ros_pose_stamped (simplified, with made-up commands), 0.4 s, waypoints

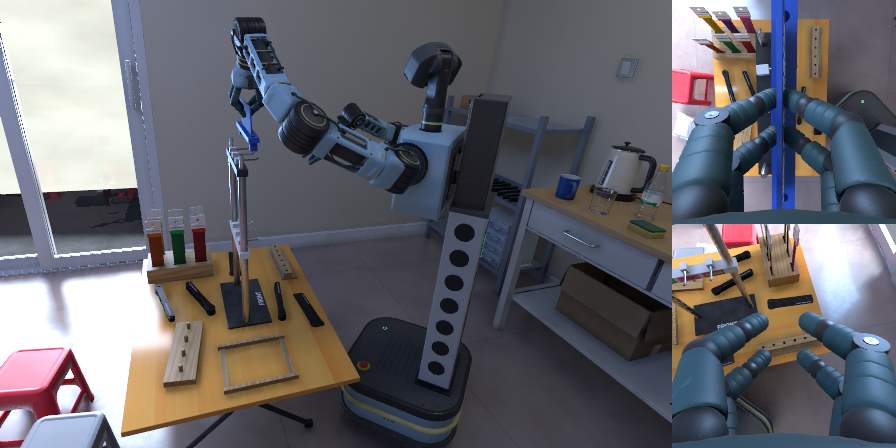R 496 -67 924, 60 39 -70, 54 -84 0, 23, tips 18 -20 131, 19 20 131, -19 19 131, -19 -19 131. L 534 247 1119, 29 -30 -91, -71 -70 0, 0, tips 19 4 130, 19 -9 131, -19 -9 130, -19 5 130. Base. Camera -190 1219 1303, 36 -84 -40, -90 -42 6
right_pose: {position: {x: 0.4961, y: -0.0665, z: 0.9241}, orientation: {x: -0.884, y: -0.262, z: -0.372, w: 0.108}}
right_gripper: {position: 0.0235}
right_thumb: {thumb_x: 0.0180, thumb_y: -0.0200, thumb_z: 0.1313}
right_index: {index_x: 0.0186, index_y: 0.0197, index_z: 0.1307}
right_middle: {middle_x: -0.0186, middle_y: 0.0194, middle_z: 0.1309}
right_ring: {ring_x: -0.0186, ring_y: -0.0194, ring_z: 0.1308}
left_pose: {position: {x: 0.5341, y: 0.2474, z: 1.1194}, orientation: {x: 0.901, y: -0.378, z: 0.197, w: 0.081}}
left_gripper: {position: 0.0000}
left_thumb: {thumb_x: 0.0186, thumb_y: 0.0041, thumb_z: 0.1298}
left_index: {index_x: 0.0186, index_y: -0.0093, index_z: 0.1306}
left_middle: {middle_x: -0.0186, middle_y: -0.0086, middle_z: 0.1302}
left_ring: {ring_x: -0.0186, ring_y: 0.0049, ring_z: 0.1299}
base: {forward: 0.0000, left: 0.0000, turn_left: 0.000}

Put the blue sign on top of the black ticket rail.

right_pose: {position: {x: 0.4961, y: -0.0667, z: 0.9241}, orientation: {x: -0.884, y: -0.262, z: -0.372, w: 0.108}}
right_index: {index_x: 0.0186, index_y: 0.0198, index_z: 0.1306}
right_middle: {middle_x: -0.0186, middle_y: 0.0197, middle_z: 0.1310}
right_ring: {ring_x: -0.0186, ring_y: -0.0189, ring_z: 0.1302}
left_pose: {position: {x: 0.5453, y: 0.2583, z: 1.1158}, orientation: {x: 0.902, y: -0.376, z: 0.202, w: 0.074}}
left_thumb: {thumb_x: 0.0186, thumb_y: -0.0179, thumb_z: 0.1155}
left_index: {index_x: 0.0186, index_y: 0.0253, index_z: 0.1060}
left_middle: {middle_x: -0.0186, middle_y: 0.0251, middle_z: 0.1062}
left_ring: {ring_x: -0.0186, ring_y: -0.0241, ring_z: 0.1089}
